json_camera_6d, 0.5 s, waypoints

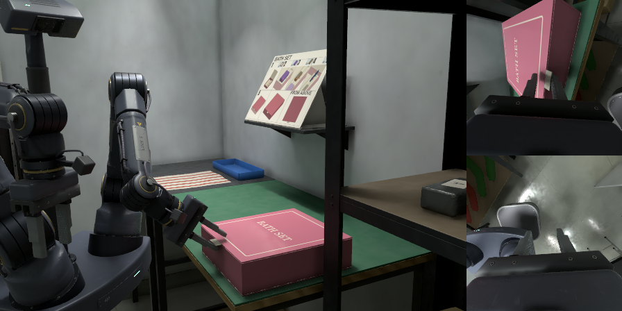R -314 153 694, 3 98 18, -29 18 -94, 51. L -40 204 972, 77 54 34, -54 83 -11, 28. Base. Camera 1262, -3 -98 -18
{"right": {"position": [-0.314, 0.153, 0.694], "rotation": [0.956, 0.029, -0.292, -0.292, 0.182, -0.939], "gripper": 0.051}, "left": {"position": [-0.040, 0.204, 0.972], "rotation": [0.344, 0.103, -0.933, -0.543, 0.833, -0.108], "gripper": 0.028}, "base": [0.000, 0.000, 0.000]}

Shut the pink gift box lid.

{"right": {"position": [-0.314, 0.153, 0.695], "rotation": [0.959, 0.027, -0.284, -0.284, 0.182, -0.941], "gripper": 0.051}, "left": {"position": [-0.068, 0.171, 0.955], "rotation": [0.344, 0.103, -0.933, -0.543, 0.833, -0.108], "gripper": 0.044}, "base": [0.000, 0.001, 0.000]}
